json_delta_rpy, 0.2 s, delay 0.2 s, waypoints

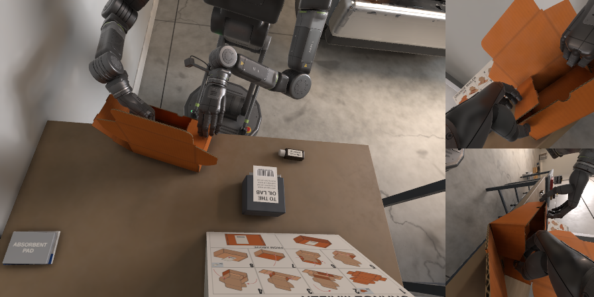R 585 -167 844, 68 11 -73, -24 97 -8, 0, tips 15 40 123, 20 55 126, 4 50 123, -12 47 120, -27 51 109. L 502 28 881, 41 10 -91, -91 -7 -41, 53, tips 14 -15 124, 21 -82 125, 4 -82 125, -12 -76 121, -27 -78 109. Base. Camera 879 135 1570, -42 -4 -90, -31 95 10

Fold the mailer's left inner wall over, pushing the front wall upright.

{"right": {"position": {"x": -6.9, "y": 2.0, "z": -12.0}, "rotation": {"roll": -0.5, "pitch": 1.9, "yaw": 0.5}, "thumb": {"thumb_x": 3.3, "thumb_y": 24.4, "thumb_z": -11.2}, "index": {"index_x": -0.1, "index_y": -16.9, "index_z": -7.3}, "middle": {"middle_x": 0.3, "middle_y": -2.9, "middle_z": -1.6}, "ring": {"ring_x": 0.0, "ring_y": -0.2, "ring_z": -0.1}, "little": {"little_x": -0.1, "little_y": -0.1, "little_z": 0.0}}, "left": {"position": {"x": -2.5, "y": 1.3, "z": -4.0}, "rotation": {"roll": 0.1, "pitch": 1.1, "yaw": -0.3}, "grip": 0.37, "thumb": {"thumb_x": 1.1, "thumb_y": -6.3, "thumb_z": 0.0}, "index": {"index_x": 0.0, "index_y": 5.1, "index_z": 0.1}, "middle": {"middle_x": 0.0, "middle_y": 5.9, "middle_z": 0.0}, "ring": {"ring_x": 0.0, "ring_y": 0.2, "ring_z": -0.1}, "little": {"little_x": 0.0, "little_y": 1.7, "little_z": 0.0}}, "base": {"forward": 12.0, "left": 3.6, "turn_left": 0.0}}
